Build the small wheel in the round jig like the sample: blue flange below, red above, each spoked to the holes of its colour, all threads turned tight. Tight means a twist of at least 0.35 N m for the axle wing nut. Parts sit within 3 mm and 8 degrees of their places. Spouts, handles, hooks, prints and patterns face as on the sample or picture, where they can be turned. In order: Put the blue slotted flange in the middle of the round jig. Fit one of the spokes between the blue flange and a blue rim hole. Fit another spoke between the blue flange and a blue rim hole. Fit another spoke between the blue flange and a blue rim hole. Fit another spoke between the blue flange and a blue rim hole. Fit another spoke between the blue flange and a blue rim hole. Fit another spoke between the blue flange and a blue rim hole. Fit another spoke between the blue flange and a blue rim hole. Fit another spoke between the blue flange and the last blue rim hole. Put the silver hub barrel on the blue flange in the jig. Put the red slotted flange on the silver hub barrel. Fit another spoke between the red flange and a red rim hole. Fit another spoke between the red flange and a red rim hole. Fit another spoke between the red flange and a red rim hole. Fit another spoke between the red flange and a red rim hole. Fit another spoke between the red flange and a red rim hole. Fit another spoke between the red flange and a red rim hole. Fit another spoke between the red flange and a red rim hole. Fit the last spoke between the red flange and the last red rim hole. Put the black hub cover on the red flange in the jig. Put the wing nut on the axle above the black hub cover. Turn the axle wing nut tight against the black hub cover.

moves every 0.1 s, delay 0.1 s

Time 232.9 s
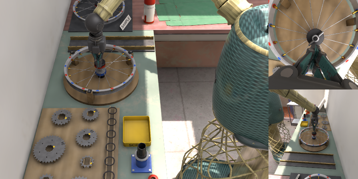C546 R454746533501600500600499502000e537627595

R480500518500489501500
R486501527500488500500
R493500532500488500500e509512519
R499500533500489500500e513510522
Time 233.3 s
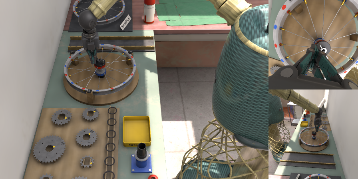C546 R447746544501600501598499519000e538632600

R508500527500489501500e515506521
R515499520500488501500
R520499511500488500500
R524500502501488499500
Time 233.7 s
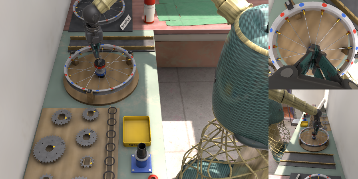C546 R451746553500600500594500534000e543633607

R525500491501488500500
R524499481500489500500
R520500473500489499500e500498498
R514500469500488499500e494500494
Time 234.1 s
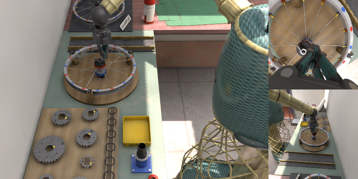C546 R462747548500600501586500550000e548631610

R505500470500488500500e489500490
R496500473500488500500
R488500480500489500500
R482500486499490500500
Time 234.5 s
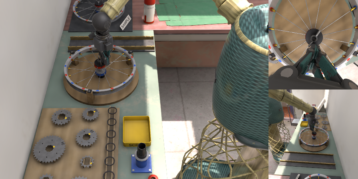C546 R462747536500600501575499567000e542631605

R486499492499493500500
hold
hold
hold
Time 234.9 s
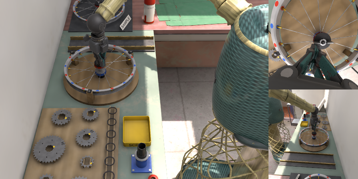C546 R458747533500600500570500571000e540632603

hold
R487500504500495500500
R475500509500490500500
R471501515500488500500e492515500
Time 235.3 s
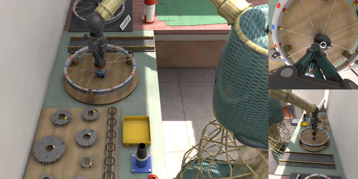C546 R454746535500600500565500576000e538634602

R474501521501488500500e496515504
R483500523501490500500
R491498518500492501500
R497497510500495501500
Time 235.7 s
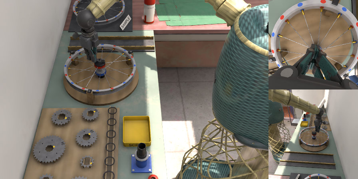C546 R445747544501600501552499585000e537639605

R500495503500499500510
R503492500500500500507
R507490498500500500514
R513493497
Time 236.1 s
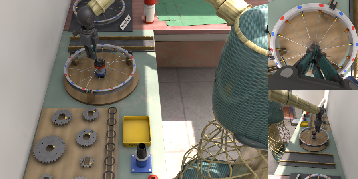C546 R447744545500600500551499586000e539638606

R516497497501500500523
R517499496
R516500496500500500507e508498507
R512500498
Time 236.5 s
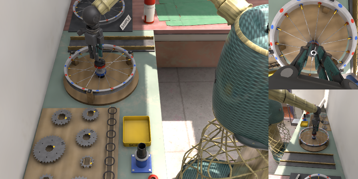C546 R454743543500600501551499586026e543635608

R507500499
R503500499
hold
hold
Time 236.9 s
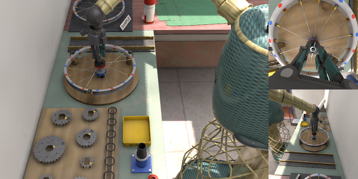C546 R456743543500600501551499586026e544635609

hold
hold
R500500499500499500500
R500501499500498500497
R500503499500497500500
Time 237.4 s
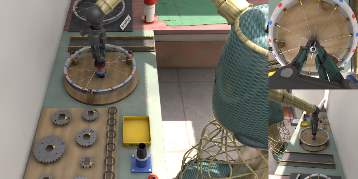C546 R456743543500600501550499586025e544635609

R500504499500496500497
R500507499500497500500
R500509499
R500507500500499500500
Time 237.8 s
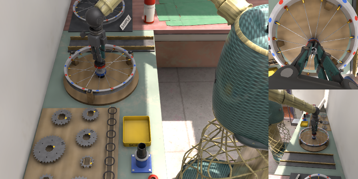C546 R456746543500600501547499588019e543637609

R500504500
hold
hold
R501500500500500500481
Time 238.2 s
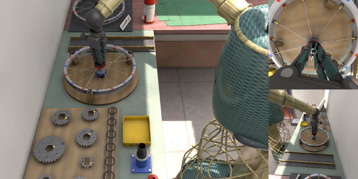C546 R455748543500600501546499589019e542637609

hold
R500500499
hold
hold
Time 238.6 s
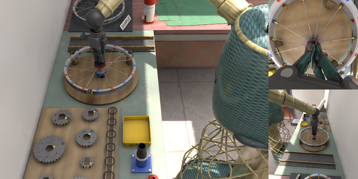C546 R456747543500600501546499589004e542637609

R500502499
R500503499
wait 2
R500503499500516500500e499499498
R500503499500531500500
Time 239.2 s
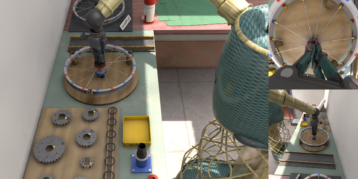C546 R456747543500600501554499584004e542637608

R500503499500536500500e498492494
R500503499500537500500
R500503499500537500500
R500503499500537500500e498491491
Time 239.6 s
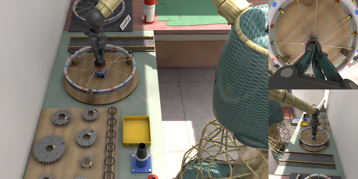C546 R456747543500600500590500544004e542632605

R500503499500538500500
R500503499500538500500e497490490
R500503499500538500500
R500503499500537500500e497489489
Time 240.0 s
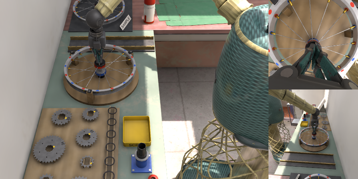C546 R455747543500600500600500492004e541627601

R500500500500488500500
hold
R500500500
hold
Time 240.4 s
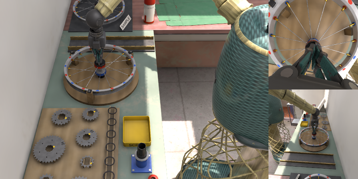C546 R455747543500600500600500501004e541628602

hold
R500500499500507500500
R500500500500514500500
R500500500500512500500e499498497
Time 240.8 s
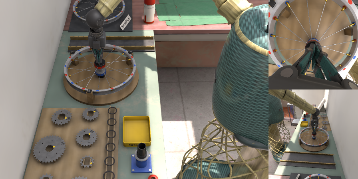C546 R455747543500600500600500493004e541627601

hold
hold
hold
hold
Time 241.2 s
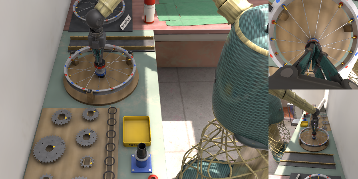C546 R455747543500600500599500490004e541627601

hold
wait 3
R500500500500501500510
R500500500500501500503
hold
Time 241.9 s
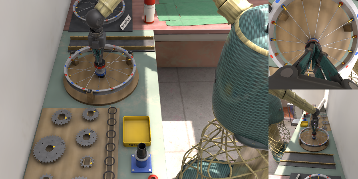C546 R455747543500600500599500489007e541627601

hold
hold
hold
R500500499
hold
